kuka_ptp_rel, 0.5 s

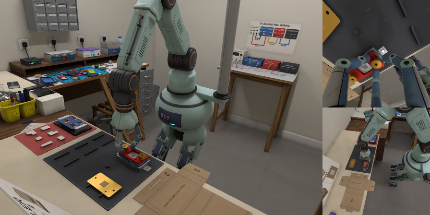R joints -9 30 108 -2 34 169, 450 73 48, 0 0 -100, -93 -37 0, 35, tips 0 -26 146, 22 12 146, -23 12 146. Torso joints 255. Base. Camera 929 559 514, -75 -52 -41, -59 80 6

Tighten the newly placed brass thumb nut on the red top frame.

PTP_REL {A1 -0.03, A2 -0.14, A3 -0.03, A4 -0.11, A5 0.21, A6 -24.11}
GRIP(36.7)
SET_thumb({thumb_x 0.0, thumb_y -0.3, thumb_z 1.1})
